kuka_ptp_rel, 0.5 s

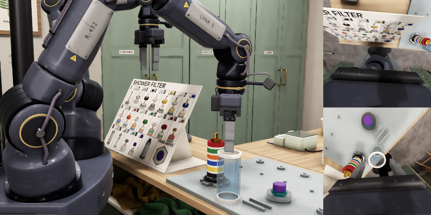R joints -31 39 -10 89 -13 61 41, 476 -45 155, 0 1 -100, -18 -98 -1, 73. L joints -26 -19 -15 108 -25 94 46, 268 300 324, 0 0 -100, 58 -82 0, 59. Torso joints 592. Base. Camera 324 -890 365, -1 99 -15, 100 1 0

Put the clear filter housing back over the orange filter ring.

R: PTP_REL {A1 0.94, A2 2.86, A3 -0.26, A4 2.50, A5 -0.61, A6 -5.79, A7 0.03}
